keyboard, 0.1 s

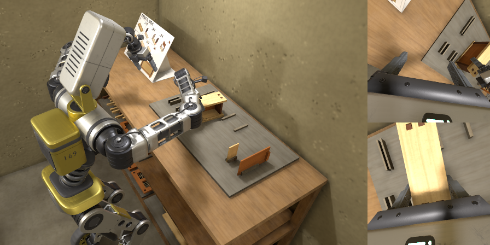R 115 900 1189, 43 88 21, 43 0 -90, 80. L -154 806 1354, 39 91 14, 81 -27 -51, 99. Base. Camera 1014, 3 65 76, 100 -5 0

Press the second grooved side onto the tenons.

R> a1 f1 x10
